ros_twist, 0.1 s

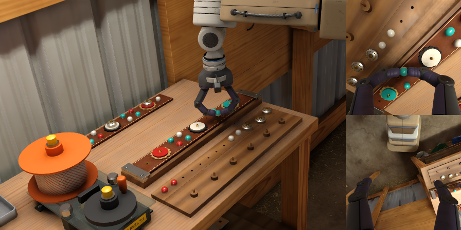R 284 16 303, 0 0 -100, 0 100 0, 126, tips 0 -74 146, 0 74 147. L 423 407 53, -1 0 -100, 34 94 0, 11, tips 0 15 129, 0 -13 130. Base. Camera -618 887 717, 83 -28 -49, -37 -92 -11

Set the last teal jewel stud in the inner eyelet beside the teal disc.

right_twist: {linear: {x: 0.003, y: -0.003, z: -0.001}, angular: {x: 0.00, y: 0.00, z: 0.00}}
right_gripper: {position: 0.126}
right_thumb: {thumb_x: 0.000, thumb_y: 0.000, thumb_z: 0.000}
right_index: {index_x: 0.000, index_y: 0.000, index_z: 0.000}
left_twist: {linear: {x: 0.080, y: -0.078, z: -0.022}, angular: {x: 0.00, y: 0.00, z: 0.00}}
left_gripper: {position: 0.000}
left_thumb: {thumb_x: 0.000, thumb_y: 0.000, thumb_z: 0.000}
left_index: {index_x: 0.000, index_y: 0.000, index_z: 0.000}
cmd_vel: {linear: {x: 0.000, y: 0.000}, angular: {z: 0.00}}
